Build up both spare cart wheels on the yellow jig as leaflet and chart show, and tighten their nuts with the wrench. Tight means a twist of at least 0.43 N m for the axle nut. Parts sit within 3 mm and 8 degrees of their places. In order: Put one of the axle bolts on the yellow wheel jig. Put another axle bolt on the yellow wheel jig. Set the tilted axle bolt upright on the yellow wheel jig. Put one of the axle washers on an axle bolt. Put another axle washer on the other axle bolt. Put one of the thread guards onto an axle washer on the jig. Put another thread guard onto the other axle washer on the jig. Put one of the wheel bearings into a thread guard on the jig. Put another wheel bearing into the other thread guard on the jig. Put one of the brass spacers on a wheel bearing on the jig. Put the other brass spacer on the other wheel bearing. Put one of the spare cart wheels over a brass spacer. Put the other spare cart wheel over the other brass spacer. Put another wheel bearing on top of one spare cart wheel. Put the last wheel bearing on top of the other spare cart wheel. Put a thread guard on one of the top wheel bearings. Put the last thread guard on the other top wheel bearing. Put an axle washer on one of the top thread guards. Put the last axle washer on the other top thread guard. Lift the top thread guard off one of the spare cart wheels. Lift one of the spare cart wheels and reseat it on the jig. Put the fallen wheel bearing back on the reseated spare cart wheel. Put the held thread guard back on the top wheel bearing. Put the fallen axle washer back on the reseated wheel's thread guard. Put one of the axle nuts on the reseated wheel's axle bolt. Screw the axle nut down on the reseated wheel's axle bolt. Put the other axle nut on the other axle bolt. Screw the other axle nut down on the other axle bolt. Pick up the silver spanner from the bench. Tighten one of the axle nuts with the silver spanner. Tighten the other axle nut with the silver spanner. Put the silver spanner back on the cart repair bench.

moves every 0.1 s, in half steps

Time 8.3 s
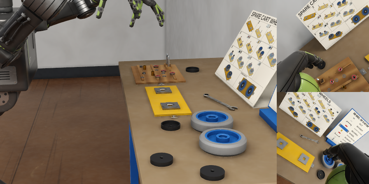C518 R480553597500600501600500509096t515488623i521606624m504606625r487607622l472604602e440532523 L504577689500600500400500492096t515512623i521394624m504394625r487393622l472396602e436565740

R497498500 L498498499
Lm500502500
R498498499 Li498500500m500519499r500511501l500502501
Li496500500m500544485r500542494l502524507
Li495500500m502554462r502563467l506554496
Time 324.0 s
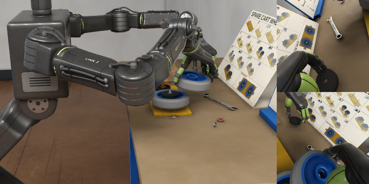C518 R538606602487596523582497557096t516475617i522609623m504608626r487603622l472605601e494582509 L557622668500600499443500582052t515486625i524420625m506420625r490457556l478458551e476578718

R452498599498490486500
R452498599495490486500
R452496597495490486500
R452496594497490488500
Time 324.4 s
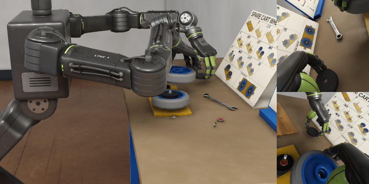C518 R529606623495598519577491564096t516475617i522609623m504608626r487603622l472605601e502582524 L557622668500600499443500582052t515486625i524420625m506420625r490457556l478458551e476578718

R455498583497492490500
R459500571499496494500
R467500557e513492560
R472498544
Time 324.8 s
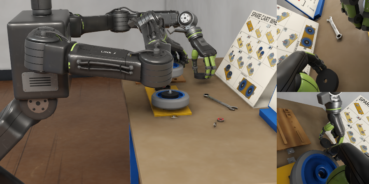C518 R520607640499598518574489566096t516475617i522609623m504608626r487603622l472605601e507581540 L557622668500600499443500582052t515486625i524420625m506420625r490457556l478458551e476577718

R482496524
hold
hold
hold
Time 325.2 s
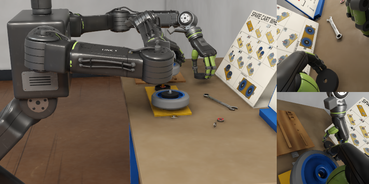C518 R518607643499598518574488566096t516475617i522609623m504608626r487603622l472605601e507580543 L557622668500600499443500582052t515486625i524420625m506420625r490457556l478458551e476577718

hold
hold
R500498497
R499498494
hold
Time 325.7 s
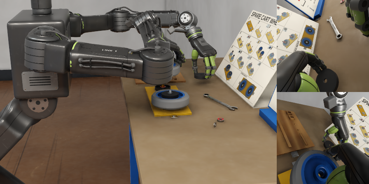C518 R518607643499598518574488566096t516475617i522609623m504608626r487603622l472605601e507581543 L557622668500600499443500582052t515486625i524420625m506420625r490457556l478458551e476577718

hold
hold
R498510499
R498524499498500499500
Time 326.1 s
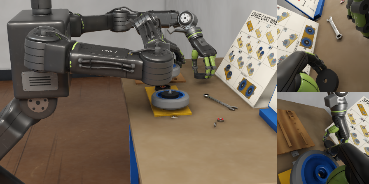C518 R518609643499598518574489566096t516475617i522609623m504608626r487603622l472605601e507581542 L557622668500600499443501582052t515486625i524420625m506420625r490457556l478458551e476577718

R500528497
R497526498
R497524498
R497520498
